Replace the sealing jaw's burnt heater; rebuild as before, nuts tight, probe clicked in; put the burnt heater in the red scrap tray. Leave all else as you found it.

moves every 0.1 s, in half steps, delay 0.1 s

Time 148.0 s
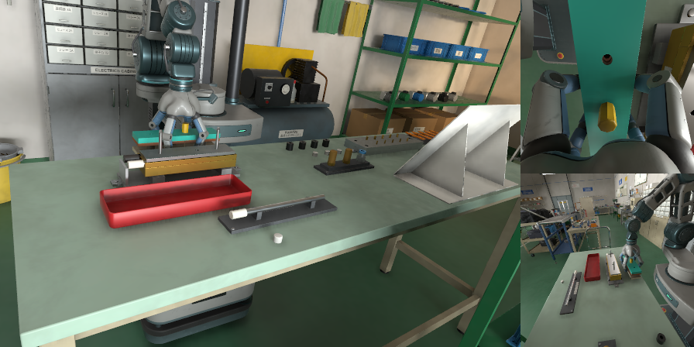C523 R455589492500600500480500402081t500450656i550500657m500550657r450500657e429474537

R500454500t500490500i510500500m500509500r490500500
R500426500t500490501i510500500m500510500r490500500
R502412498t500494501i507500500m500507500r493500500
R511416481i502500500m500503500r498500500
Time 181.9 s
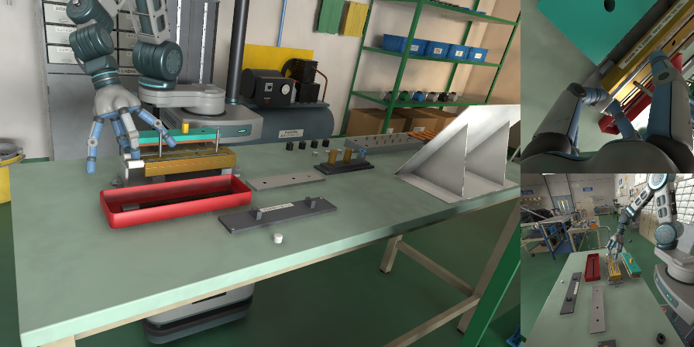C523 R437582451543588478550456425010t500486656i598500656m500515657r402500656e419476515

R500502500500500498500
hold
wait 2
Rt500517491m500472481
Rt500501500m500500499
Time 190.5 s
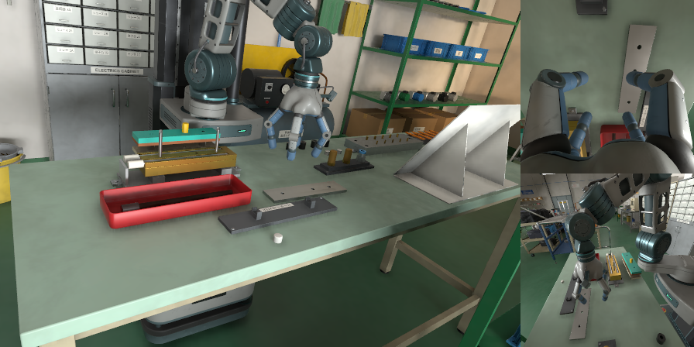C523 R533573476500600500480500402092t500445657i555500658m500555657r445500658e481474512

R529500466500504500500
R541502454500506500500
R542500452500506500500
R539500457498504500500
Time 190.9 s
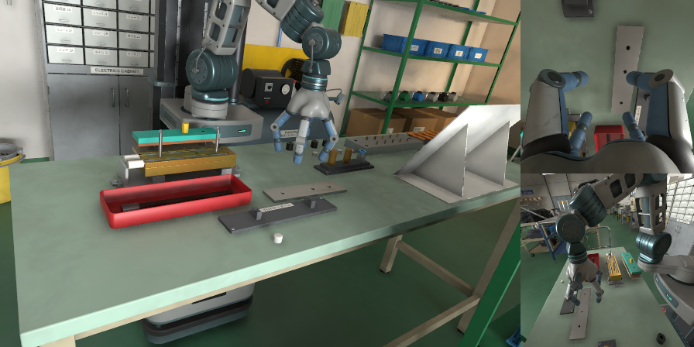C523 R538573470500600501478501402092t500445657i555500658m500555657r445500658e487475508

R529502468498504500500
R517500482
hold
hold
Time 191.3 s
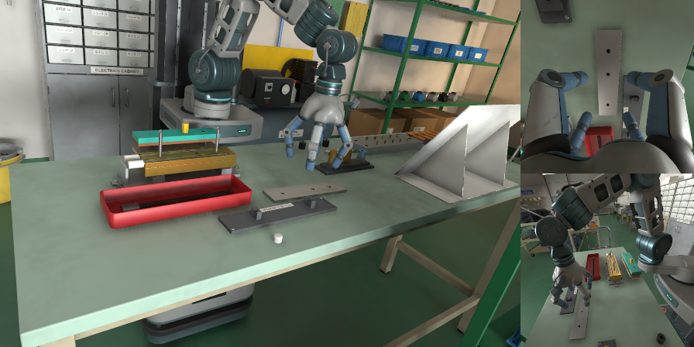C523 R544573463500600500475500403092t500445657i555500658m500555657r445500658e493478504

hold
R500532500
R502566500
R500582500
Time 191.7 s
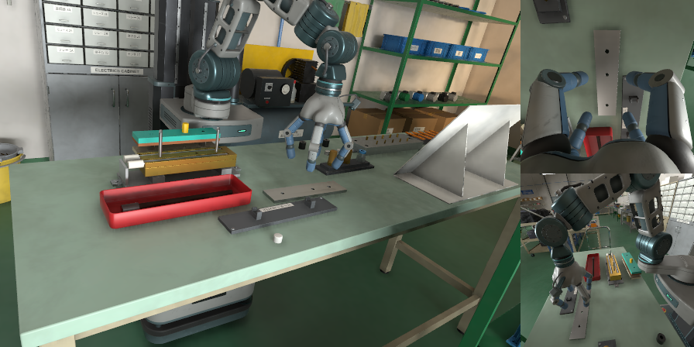C523 R545575463500600500475500403092t500445657i555500658m500555657r445500658e494478503

R500578500
R500562500e518522476
R500546500
R498524500
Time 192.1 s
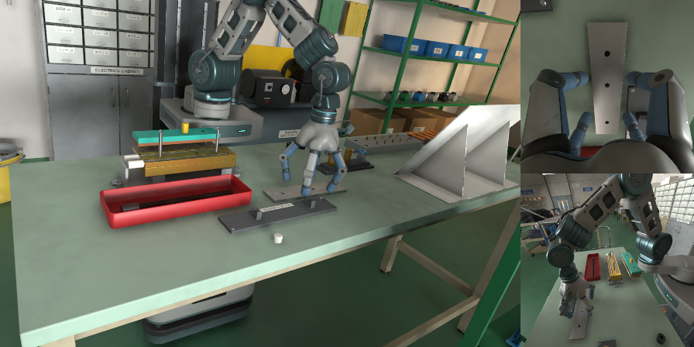C523 R545591463500600500475500403092t500445657i555500658m500555657r445500658e499482498

hold
hold
Rm500502502
hold
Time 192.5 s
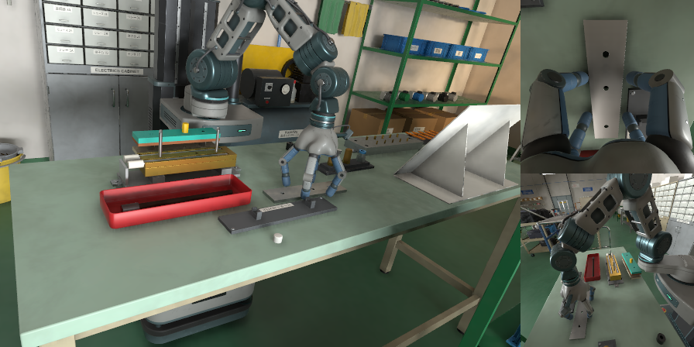C523 R545592462500600497475497403091t500445657i555500658m500554656r445500658e500483498

Rt500512500i488500500m500489502r512500500
hold
Rt500512500i488500500m500488501r512500500
Rt500506500i495500500m500488500r506500500
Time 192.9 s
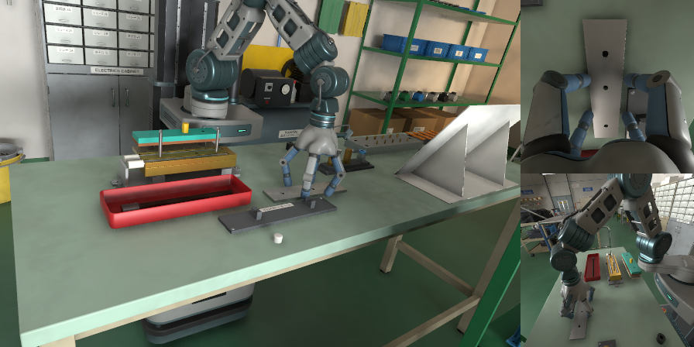C523 R545592462500600497475497403083t500451658i548500658m500553657r451500658e500483498

Rt500506500i495500500m500488500r505500500
Rt500512497i483500495m500482496r518500495
Rt500523492i466500487m500464489r534500487
Rt500530487i455500477m500454481r545500477
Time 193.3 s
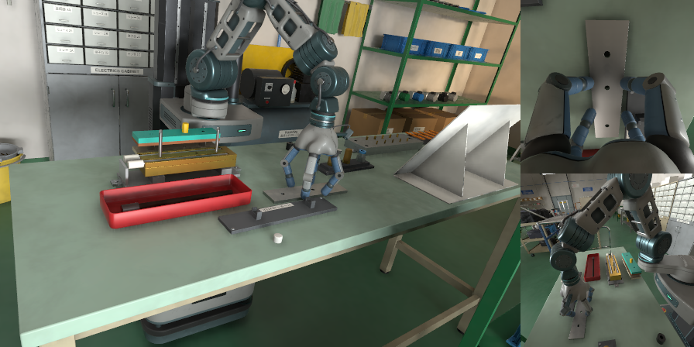C523 R545592462500600497475497403074t500457658i543500658m500550658r457500658e500483498

Rt500528489i457500480m500463485r540500481
Rt500526490i460500482m500465487r538500483
Rt500525491i461500483m500467488r537500484
Rt500524491i462500484m500468489r535500485
Rt500523492i463500485m500469489
R500510502i464500486m500470490r533500486
R500500502t500522492i465500486m500471490
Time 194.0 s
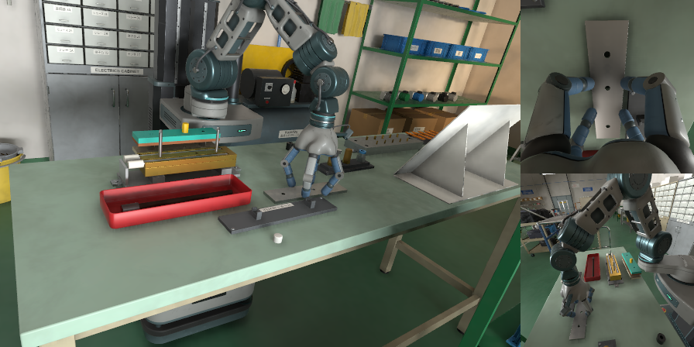C523 R545592462500600498475498403068t500458657i543500658m500544656r459500657e500483498

R500486502
R500466500
R500446500
R500428500i466500486m500472490r532500487
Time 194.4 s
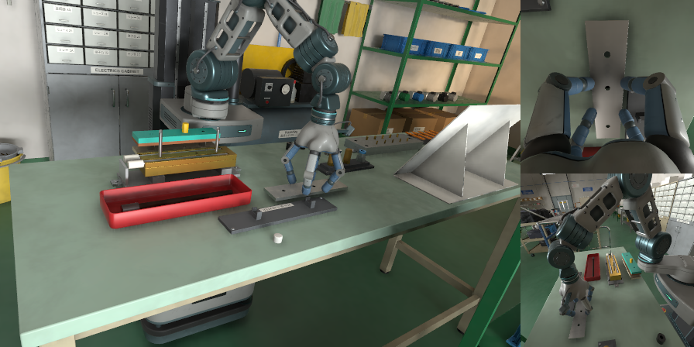C523 R545589463500600500475499403068t500458657i543500658m500545657r459500657e499482499

R498412500
R490406500
R476412500
R451430501
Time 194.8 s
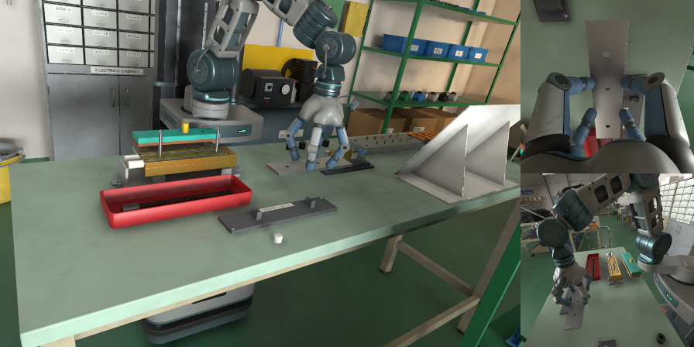C523 R543572463500600500475500403068t500458657i543500658m500545657r459500657e492478503

R429448501500498500500
R410464505
R404476504
R404482504500498500500
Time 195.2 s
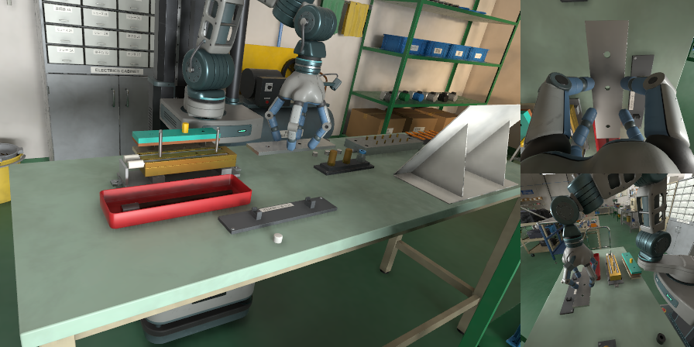C523 R528562463500600500476500403068t500458657i543500658m500545657r459500657e480474509

R404482504
R404480504
R404480504502498502500
R404480504
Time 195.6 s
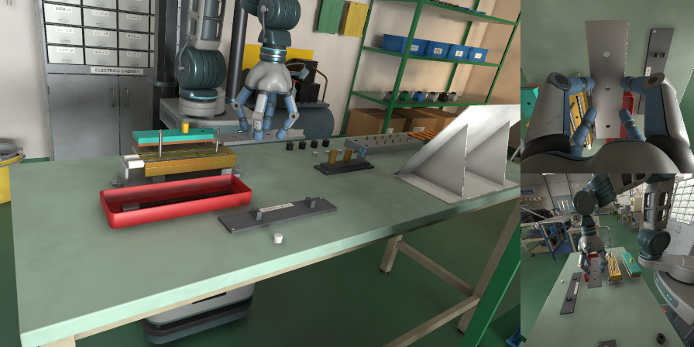C523 R508560464501600500478500403068t500458657i543500658m500545657r459500657e465472516

R404482504500498500500
R404482504e442502534
R406484504e447502530
R417488504500498502500
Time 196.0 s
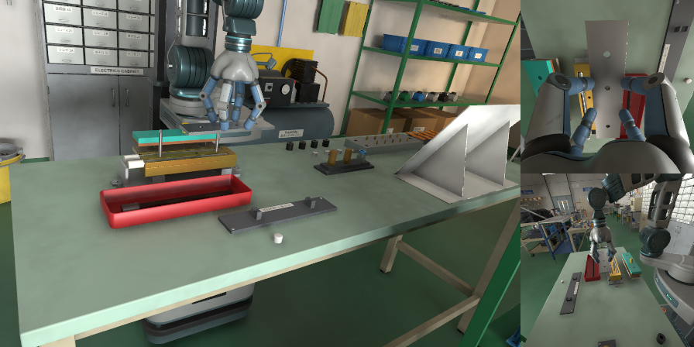C523 R488557465501600500479500402068t500458657i543500658m500545657r459500657e453472523

R429492503
R437494505
R439498503
R453506501
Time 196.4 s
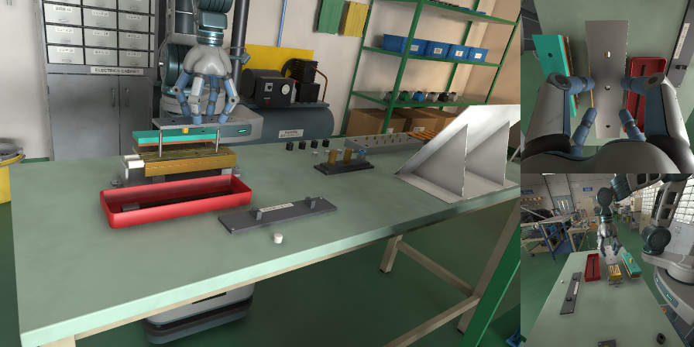C523 R473556465500600500480500402068t500458657i543500658m500545657r459500657e445473529

R472514500
R488510500
hold
hold
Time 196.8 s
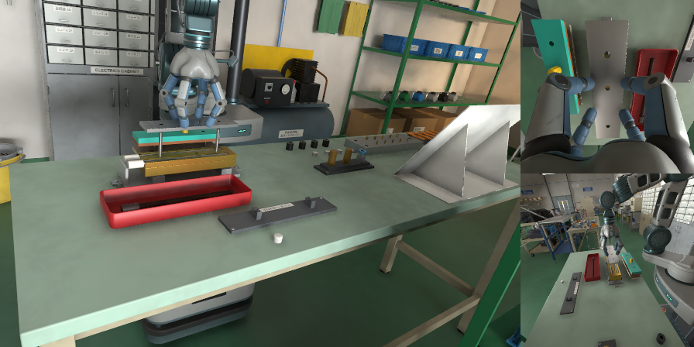C523 R467559465500600500480500402068t500458657i543500658m500545657r459500657e444473530

hold
hold
R502496502500502500500
R502496502500504500500
R500500502
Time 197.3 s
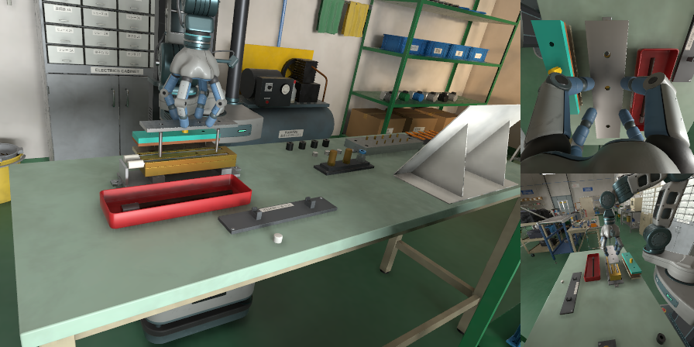C523 R468559465500600500479500402068t500458657i543500658m500545657r459500657e444473530

R500502502
R500504502
R500504500
R500504500
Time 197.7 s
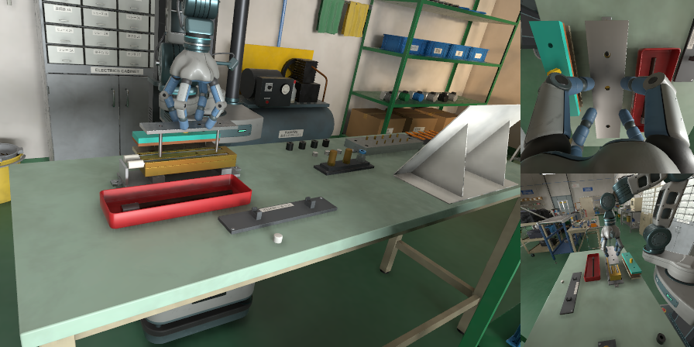C523 R468560466500600500478500402068t500458657i543500658m500545657r459500657e444473530

R500504500
hold
hold
hold
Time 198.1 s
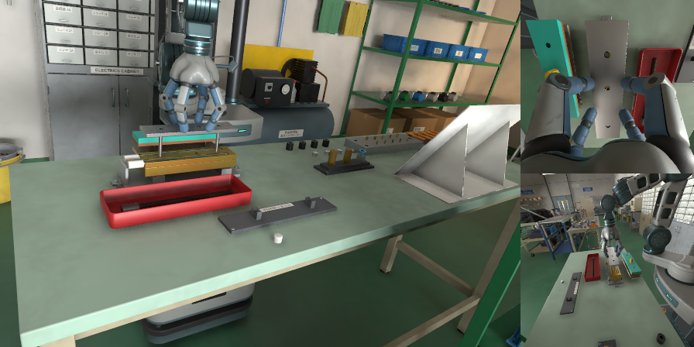C523 R468562465500600500478500402068t500458657i543500658m500545657r459500657e444473530

R500514502
R500534502
R500546500
R500546500
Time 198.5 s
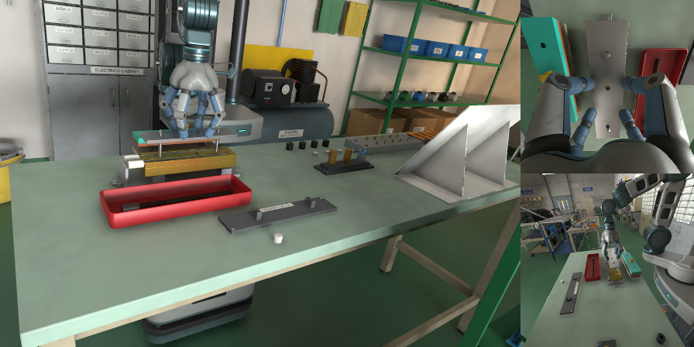C523 R468567466500600500478500402068t500458657i543500658m500545657r459500657e445472528

R500540502
R500530502
R500518500
R500512500
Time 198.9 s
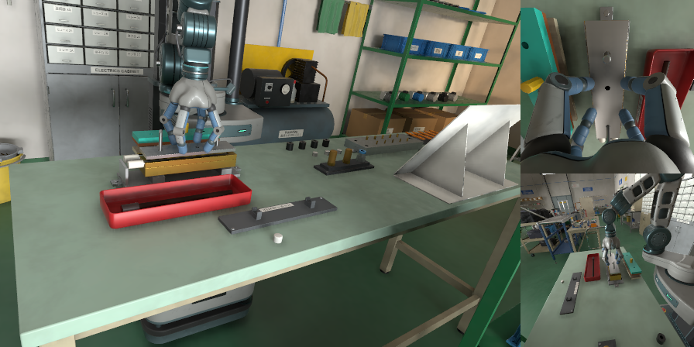C523 R467576466500600500478500402068t500458657i543500658m500545657r459500657e447472524

R500504500
R500500502
hold
hold
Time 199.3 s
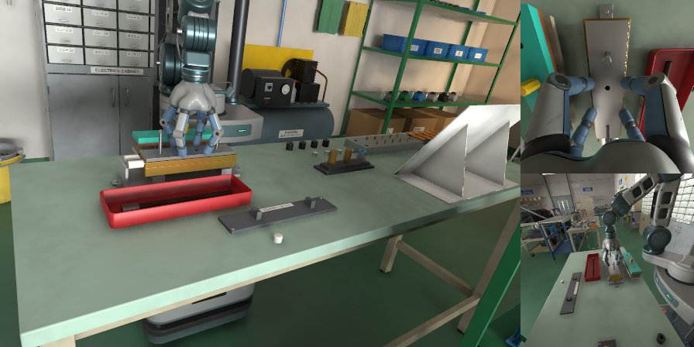C523 R467577466500600499478499402068t500458657i543500658m500545656r459500657e447472523

R500496500500500500500
hold
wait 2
R500502500502500500500t500520493i467500487m500473491r530500488
Rt500508498i483500495m500486497r515500495
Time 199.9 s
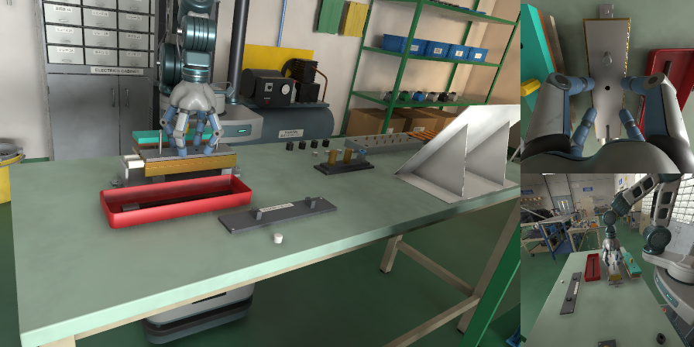C523 R467577466500600499478499402068t500458657i543500658m500545656r459500657e447472523

R500504500t500491500i505500500m500506501r493500500
R500500500t500482500i517500500m500516501r481500500
R500482500t500480500i520500500m500518501r479500500
R500460502502500500500i518500499m500513500
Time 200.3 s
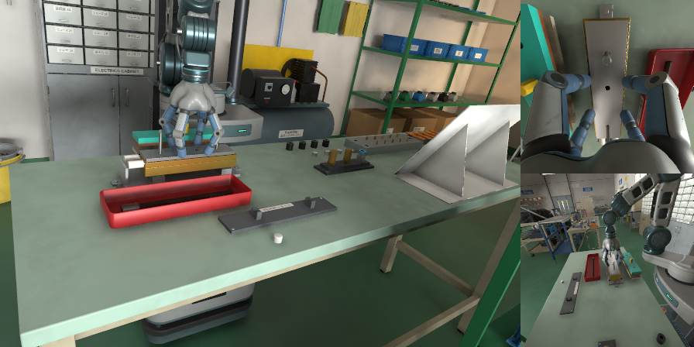C523 R467577466500600499478499402087t500446657i550500658m500552657r450500658e447472523

R494440515t500496500i507500500r493500500
R485436530i501500500m500501500r499500500
R474454553t500501500
R465480572502498500500t500501500
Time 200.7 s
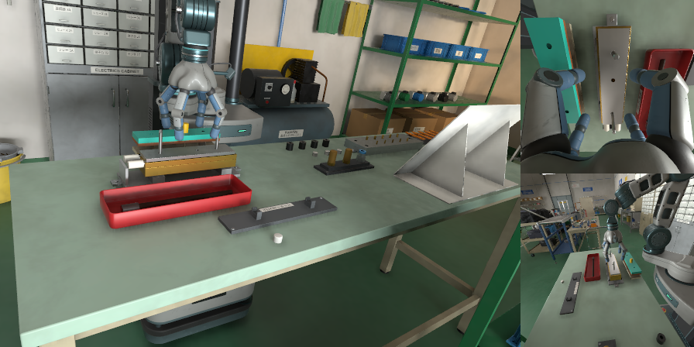C523 R466565470500600499478499402103t500439657i562500658m500561657r439500657e443473531

R459496581i499500500e437522580
R459502581e423520569
R463502571e425516555
R472500554502498500500e437506539
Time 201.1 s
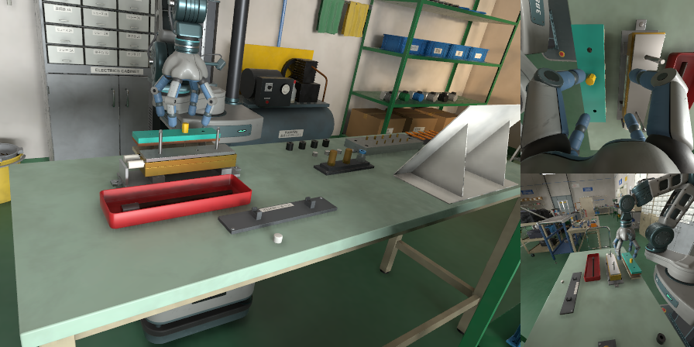C523 R457564486500600499479499402103t500439657i561500658m500561657r439500657e431477548

R485500532e463500519
hold
hold
hold
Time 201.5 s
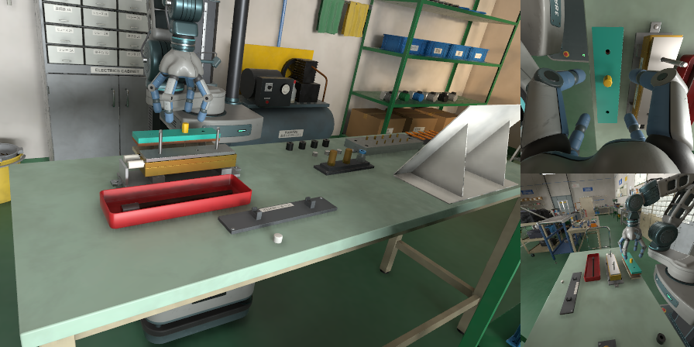C523 R455564492500600500480500402103t500439657i561500658m500561657r439500657e422479553

hold
R500526500e495484481
R502554500e496470461
R500572500e505470452
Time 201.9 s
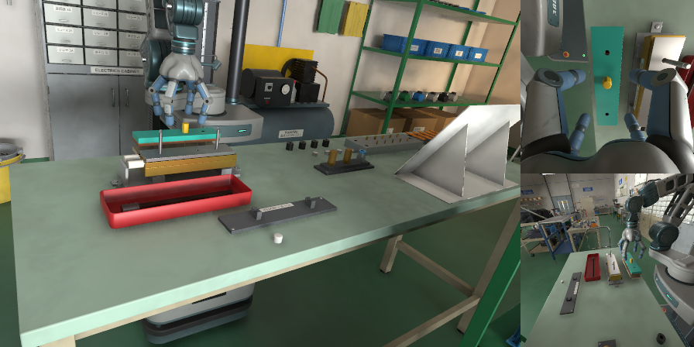C523 R455567492499600500480500402103t500439657i561500658m500561657r439500657e422477551

R502574500e515478452
R500570500e521486455
R500562500
R500548500498500498500
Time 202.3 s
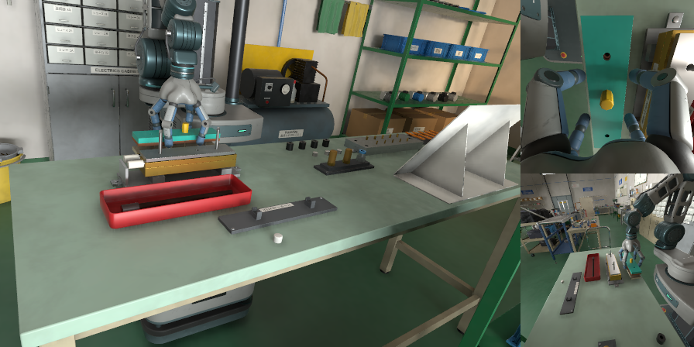C523 R455582492499600501480500402103t500439657i561500658m500561657r439500657e425472540

R500536500
hold
R500506500
hold
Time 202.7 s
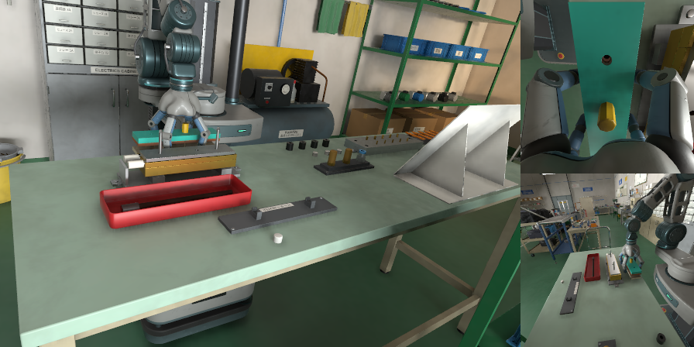C523 R455588491500600500480500402103t500439657i561500658m500561657r439500657e429472535

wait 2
Rt500512500i488500500m500488500r512500500
hold
Rt500512500i488500500m500488500r512500500
Rt500503500i493500500m500493500r507500500
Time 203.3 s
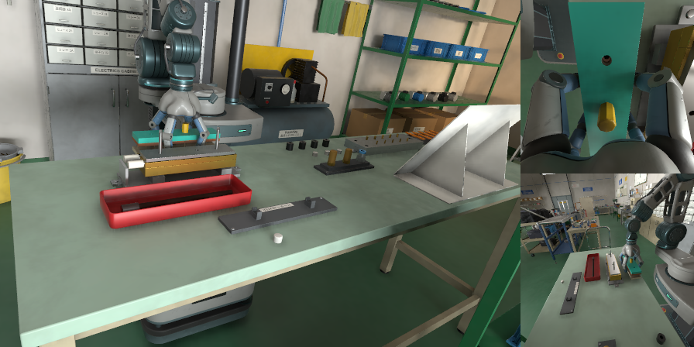C523 R455589492500600500480500402084t500449657i552500658m500552658r448500658e428472535

Rt500511498i484500497m500484497r516500497
Rt500522493i467500489m500466489r533500489
Rt500531489i455500481m500454481r545500481
hold
Rt500528491
hold
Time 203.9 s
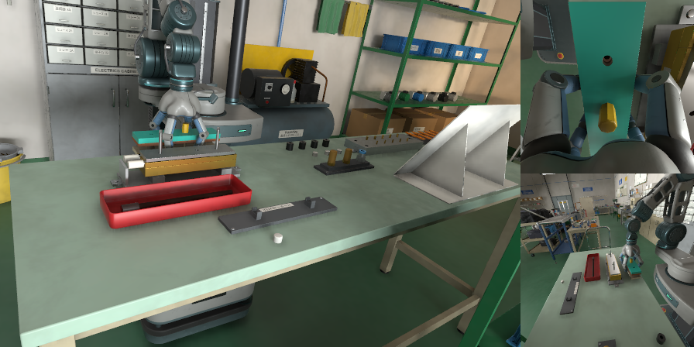C523 R455589492500600500480500402077t500452656i548500657m500548657r452500657e429472535

hold
hold
hold
R500496498
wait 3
R500484500
R500470500
R500450500
